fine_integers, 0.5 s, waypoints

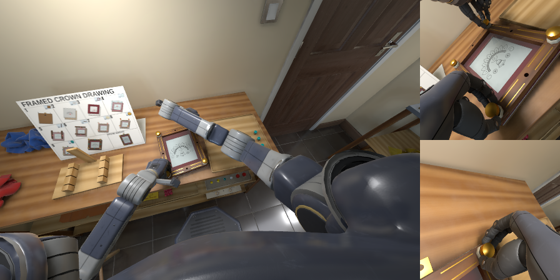R 616 -19 855, 0 1 -100, 68 -74 0, 17, tips 15 31 125, 24 63 125, 6 63 125, -10 42 56, -22 42 51. L 350 126 855, 0 -1 -100, -98 22 0, 20, tips 15 -30 124, 24 -65 125, 6 -65 126, -10 -41 66, -22 -39 60. Base. Head -13 57. Camera 102 -15 1467, 52 -12 -84, -22 -97 0
61626,-1888,85507,-29201,-11390,-103,1704,1512,3089,12461,2427,6255,12529,601,6330,12526,-958,4159,5634,-2176,4174,5099,34967,12606,85471,19579,-24497,75,1991,1488,-2994,12405,2368,-6476,12511,593,-6495,12578,-974,-4054,6589,-2158,-3872,5961,0,0,0,-2266,9997

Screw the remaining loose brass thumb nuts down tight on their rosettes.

61608,-1829,85761,-30269,-8212,-70,241,1721,3910,12244,2327,5856,12429,601,5830,12326,-1058,4359,5534,-2151,4199,5068,35098,12703,85561,22254,-22167,36,352,1653,-4080,12122,2275,-5980,12398,596,-5873,12331,-972,-4053,6299,-2019,-3881,5655,3,0,-1,-2251,9988
